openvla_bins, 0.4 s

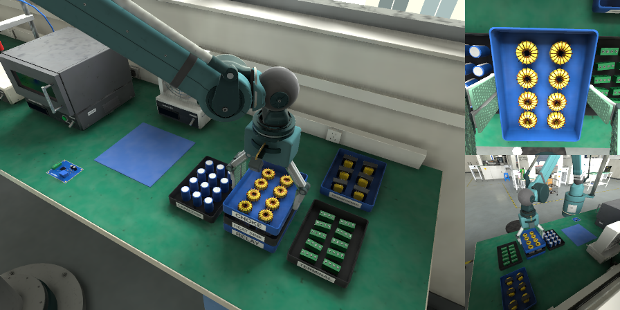R 88 96 829, 1 74 67, 87 33 -37, 149. Camera 721, 0 -74 -67

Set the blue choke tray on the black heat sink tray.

128 130 132 128 128 128 210
